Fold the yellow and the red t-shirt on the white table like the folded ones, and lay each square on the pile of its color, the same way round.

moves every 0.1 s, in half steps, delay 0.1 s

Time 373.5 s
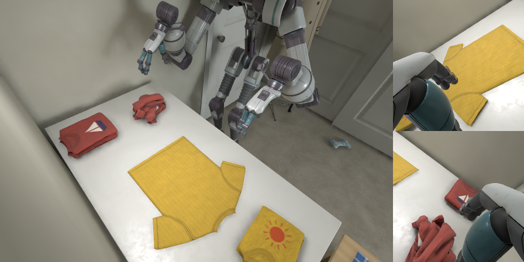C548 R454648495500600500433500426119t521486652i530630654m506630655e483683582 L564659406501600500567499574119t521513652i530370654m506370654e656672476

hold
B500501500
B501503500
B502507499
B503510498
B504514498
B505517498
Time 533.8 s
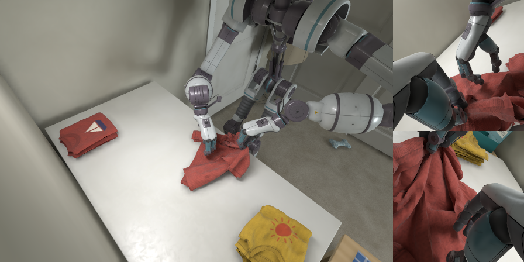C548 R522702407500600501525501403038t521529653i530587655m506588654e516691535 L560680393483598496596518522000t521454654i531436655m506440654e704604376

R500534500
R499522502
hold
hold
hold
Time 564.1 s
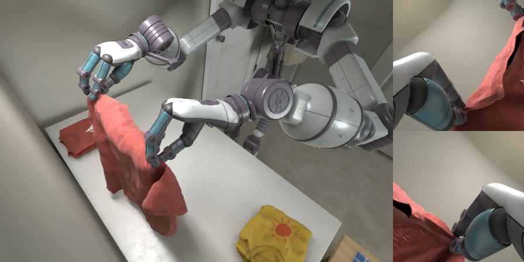C548 R438588358445567449470428437000t522548654i532564655m506561653e474635498 L484590308445567450575566505000t521453653i526436655m506440654e638609356

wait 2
R500506500 L500506500
R499514502501500498500 L500514500501500498500
R498528504 L496526503
R495534506 L495532506
R493538510503500499500 L493538510501500498500
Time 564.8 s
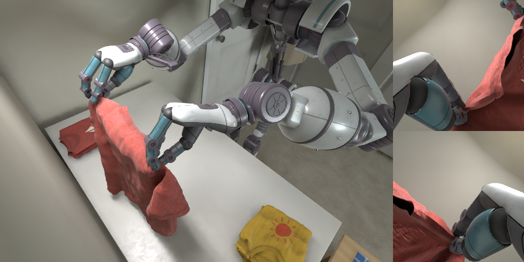C548 R437593358446567450470428437000t522548654i532564655m506561653e475637499 L484593308446567450576565506000t521453653i526436655m506441653e638610356

R491530513 L491532513503498499500
R488524521501500498500 L488522521
R479520530501500498500 L481518529504498502500
R475512537501500498500 L475512537504496502500
R473512540e482502540 L473512540504494500500
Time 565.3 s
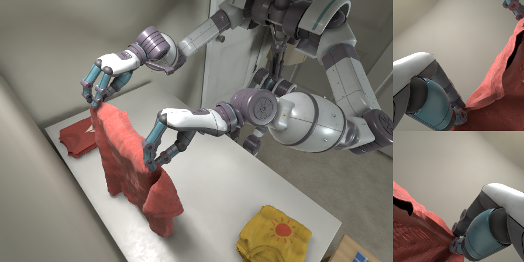C548 R434600364446568451469430436000t522548654i532564655m506561653e474642505 L480601313446568451575565508000t521453653i526436655m506441653e636616358

R476514540502500496500 L478512540504496500500
R481512538 L483512539504496502500
R488514539 L488514539504496502500
R490514539503500499500 L490516538504496502500
R492514539 L493510537504496502500e491516505
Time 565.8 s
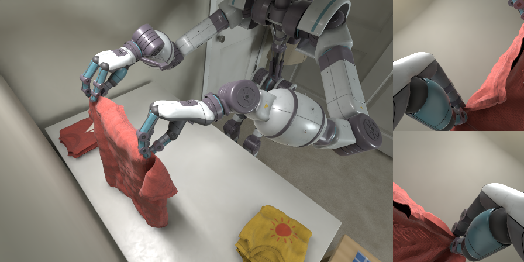C548 R429603373448570451468431436000t522548654i532564655m506561653e471644515 L475604323448570451574565514000t521453653i526436655m506441653e630623360

R494510535 L494512535
R497510525 L498510526503498499500
R499504515 L499506515
L501502507
R502502501
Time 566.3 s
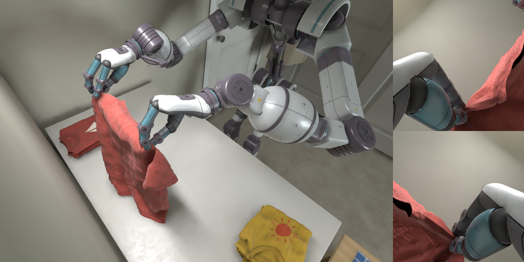C548 R427606382448570452467431435000t522548654i532564655m506561653e469646523 L474607331448571452574565517000t521453653i526436655m506441653e628627361

hold
hold
hold
hold
hold
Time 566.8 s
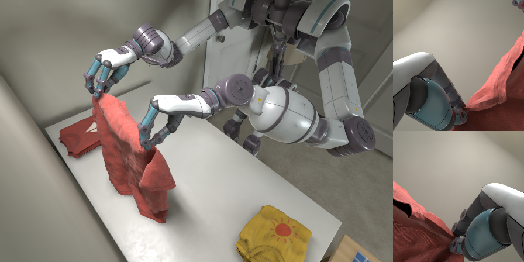C548 R428606381448570452467431435000t522548654i532564655m506561653e469647523 L474607331448571452574565517000t521453653i526436655m506441653e628627361

hold
hold
hold
hold
hold
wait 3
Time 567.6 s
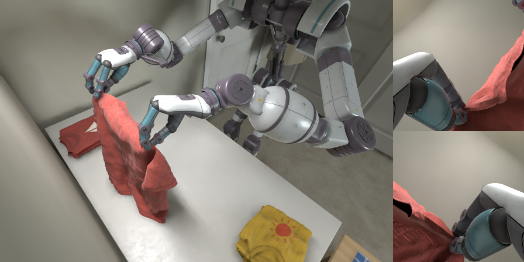C548 R428606381448570452467431435000t522548654i532564655m506561653e469647523 L474607331448571452574565517000t521453653i526436655m506441653e628627361

hold
hold
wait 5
R503502504 L504502502
R506506505 L506506505
R510512512501500498500 L511512510
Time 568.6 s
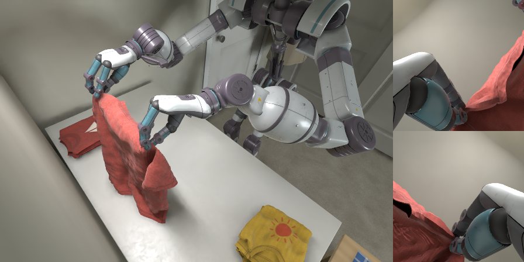C548 R428606381448570452467431435000t522548654i532564655m506561653e470647523 L474607331448571452574565517000t521453653i526436655m506440654e629627361

R516516517 L516518517502500501500
R523524522501500498500 L523526525503498499500
R529532528503500499500 L528530529503498499500
R534536535503500499500e508524538 L534536535503500499500
R541544540504500497500e512528544 L540542537503498499500
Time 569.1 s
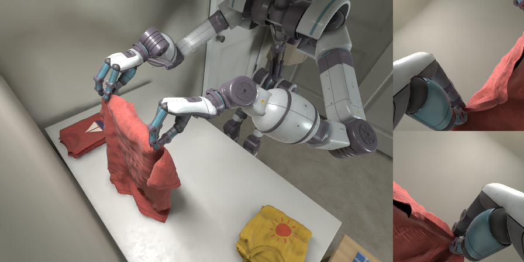C548 R433612387449572452467432434000t522548654i532564655m506561653e471652528 L479613336449572453574565518000t521453653i526436655m506440654e634631363

R544548542e515534546 L544550542504498497500
R546554543502500496500e520538545 L545554544504498497500
R545556544504500497500e521536548 L546554543504498497500
R546554543504500497500e524534547 L546554543505498498500
R544556542504500495500e524532545 L546556543505498498500
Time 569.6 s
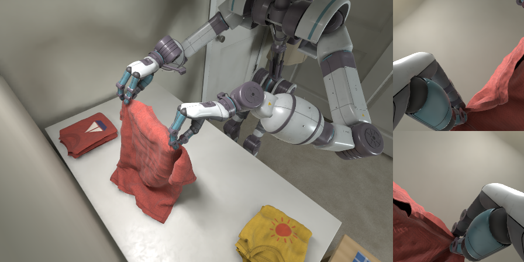C548 R445625398450574454465435433000t522548654i532564655m506561653e476661541 L491626348450574454574563521000t521453653i526435655m506440654e646638366

R544560542504500495500e526532546 L544558542504498497500
R545558540504500495500e526530546 L542558541504498497500
R543560539e528530547 L542560541506498496500
R543560539504500495500e528528547 L543560539506498496500
R543562539504500495500e531528546 L543560539504498495500
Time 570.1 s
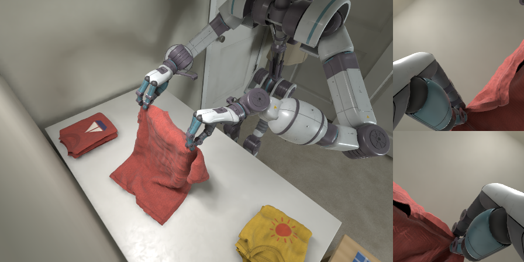C548 R457641409453576456463437431000t522548654i532564655m506561653e483670554 L503642359452576456575561525000t521453653i526435655m506440654e659644372

R543560539504500495500e532526547 L543558539504498497500
R543562539e533524550 L543560539504498497500
R543558539504500497500 L543560539504498495500
R543560539504500495500 L543562539506498496500e542510523
R542560541504502495500 L543560539505498498500e542510523
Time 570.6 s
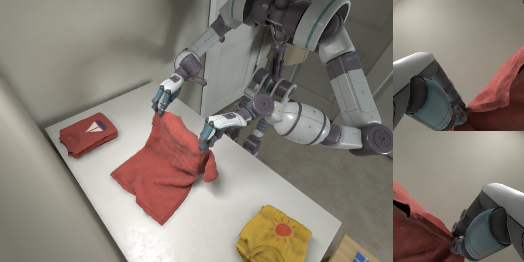C548 R469657420455579458462441429000t522548654i532564655m506561653e492677567 L515658370455579458576558529000t521453653i526435655m506440654e672649378

R545560540504500497500 L543560539504498497500e541510525
R545560540504500497500 L543560539504498495500
R543558539504500497500 L542558541504498497500
R544562542504500495500 L544562542504498497500
R544562542504500495500e539508553 L545560540504498497500
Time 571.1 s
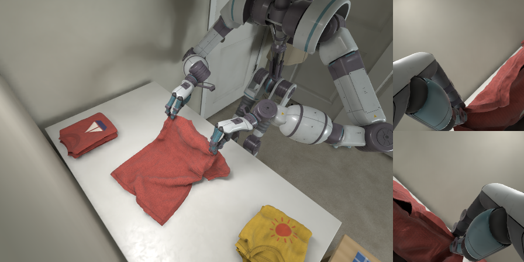C548 R481673431458582461460444427000t522548654i532564655m506561653e503682581 L527675381458582461577555532000t521453653i526435655m506440654e683652386

R544558542504500497500e537506552 L543556539504498497500
R544556542504500497500e541506549 L544556542504498495500
R546556543504500495500e543504548 L546556543504498495500
R548552544e543500548 L546550543505498498500e536498527
R549548542504500495500e538498545 L546546543506498496500
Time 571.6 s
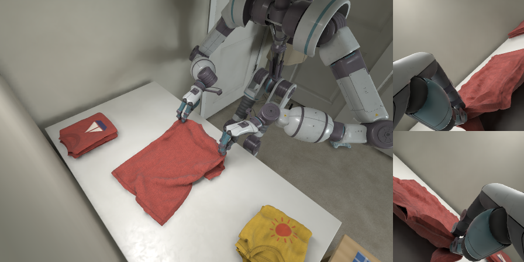C548 R493689443461584463458448426000t522549654i532564655m506561653e515683595 L539690392460584463578552535000t521453653i526435655m506440654e694654394

R545540540505500494500e533496541 L544542542505500494500
R538532536505502494500e527494536 L539534535504500493500
R533530532504502495500e523496531 L534528530504500495500
R528522525504500497500e519498525 L528522525504500497500
R523516520504500497500 L521518521502500496500
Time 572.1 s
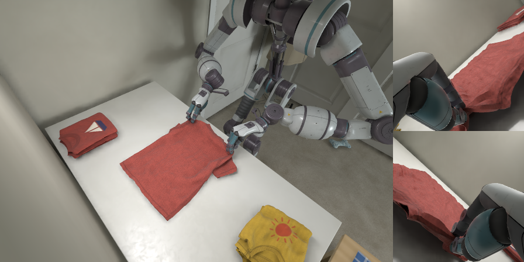C548 R504700453464587467455453424000t522549654i532564656m506561653e523682606 L551701403464587467579548538000t521453653i526435655m506440654e702652399

R515510514 L514510513502500496500
R509508509503500499500 L509506509
hold
hold
hold
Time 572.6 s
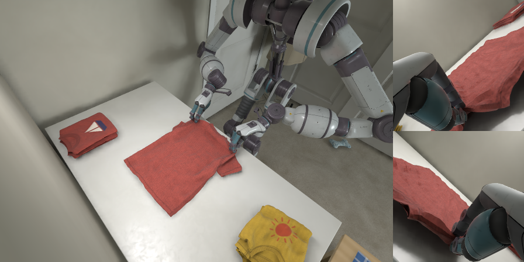C548 R508702457465588468455455423000t522549654i532564656m506561653e526682609 L554703407465588468580546538000t521453653i526435655m506440654e705652401

hold
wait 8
R502502501t502525490i497482492m500495497 L502502501t503476491i503519492m500504497
R503504504t501509495i498499499m500507500 L504504502t502491496i504505498m500493500
R505506504t500488499i499514500m500515501 L505506504t500510500i503486500m500480502
R505506504t500479500i500520500m500520501 L505506504t499519500i500479499m500476502
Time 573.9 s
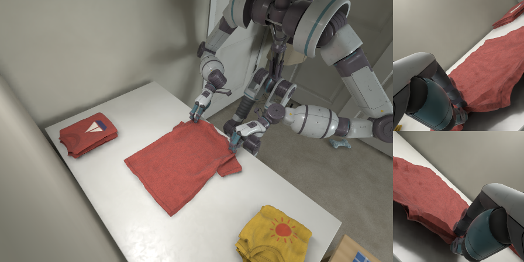C548 R508703457465588469455455423000t521549653i530565656m506563653e526682609 L555704407465588468580545538000t522453653i530435655m506439653e705652401

R505504504t501477501i500520499 L505506504t499521501i499480500m500482500
R505504504t500488500m500512500 L503504504t500512500i500488499m500490499
Rt500497500i500504499 Lt500503500i500496500
L502500501
hold
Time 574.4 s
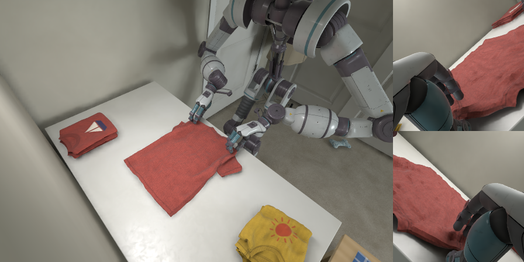C548 R510704458465588468455455423039t521528653i530587654m506587654e528682610 L556705408465588468580545538039t521472653i530413655m506413654e705652402

Rt500501500
hold
R500498500 L500498500
R503484499496500503500 L502486501498498504500
R504470500496500505500 L504472502496498505500
R507464499496500505500 L504464502496500505500
R505464498495500506500e498500499 L503462499495500506500
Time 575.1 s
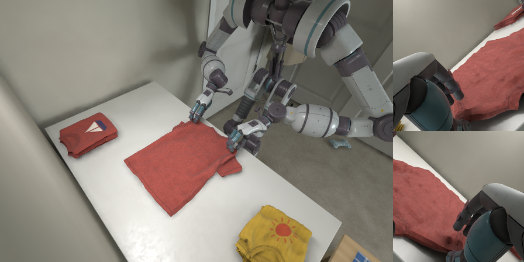C548 R510701458464587467455453424038t521529653i530587654m506587654e528682611 L556702408464587467579547538038t521472653i530413655m506413654e706651402

R505464498495500506500 L504464500495500506500
R505466498495500506500 L504468502495500506500e506486492
R503478499 L502478501e502490492
Le501496498
hold
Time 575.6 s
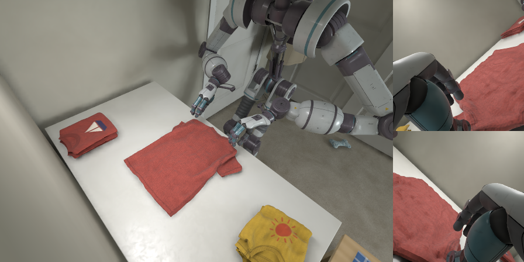C548 R511692457460584463458448426038t521529653i530587654m506587654e529682610 L557693408460584463577553536038t521472653i530413655m506413654e708648400

hold
hold
hold
R500498496498498499500 L501498498500502500500
R500496491499498497500 L501498498501504498500
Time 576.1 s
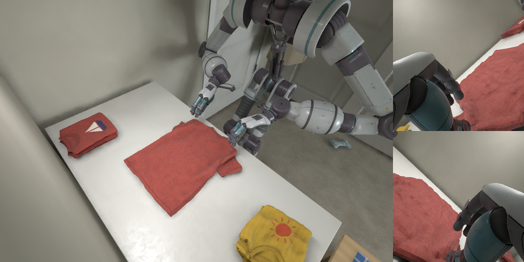C548 R511692457460584463458448426038t521529653i530587654m506587654e529682610 L557693408460584463577553536038t521472653i530413655m506413654e708648401

R497494483502496496500 L500496496502506496500
R494490475503494495500 L499494493503508495500
R491486464503492495500 L500492487504510495500
R489482454504492493500 L501490485505514494500
R487478445504490491500 L502488483506518492500
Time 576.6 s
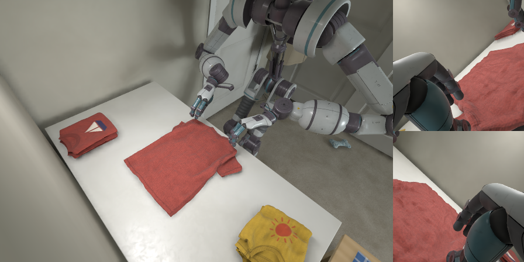C548 R510689451465586463460450423038t521529653i530587654m506587654e523683604 L557692406461586468581549532038t521472653i530413655m506413654e708641396

R486476437505486489500 L501486480509520491500
R484476432506484487500e428492424 L500488478509522491500
R483478427505484485500e428488420 L498488477510522489500
R483482425505484485500e437486420 L498488477510524489500
R482486424504484487500e443484421 L500490478510524489500
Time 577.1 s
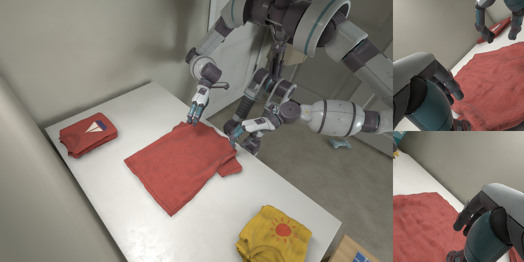C548 R507684432480591464465459416038t521529653i530587654m506587654e507683584 L557688401464591482590539519038t521471653i530413655m506412654e707622384

R483492422505484489500e449482422 L500492478510524489500
R484498423507484495500 L498494477510524489500
R484498423508484497500 L497494479510524489500
R484502423508484497500 L497498479510522489500
R483502420508484497500 L495498478505522489500
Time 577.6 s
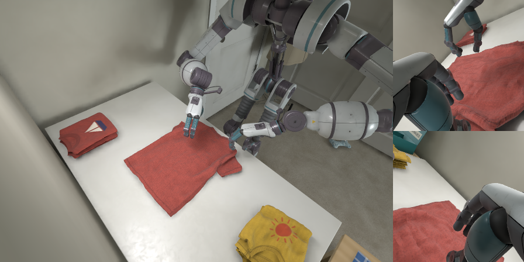C548 R503683412490594468476467409038t521529653i530587654m506587654e494678563 L557687395471596496596529501038t521471653i530413655m506412654e705608377

R484504419507484499500 L495500479503524490500
R482504418507482499500 L494502481500526491500
R482506418507482499500 L495502479499526493500
R483504416507484499500 L493502479498526495500
R485508417509484500500 L494506477496526494500
